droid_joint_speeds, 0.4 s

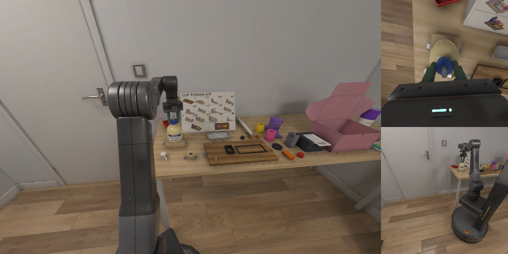R joints 31 38 50 0 93 162, 530 -356 948, 0 0 -100, -22 -97 0, 42. Torso joints 253. Head -34 31. Camera -94 -52 1319, 71 -48 -51, -57 -82 0

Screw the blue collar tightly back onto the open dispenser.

[0.00, 0.01, -0.03, 0.00, 0.03, 0.06, 0.48, 0.000, 0.00, 0.00]
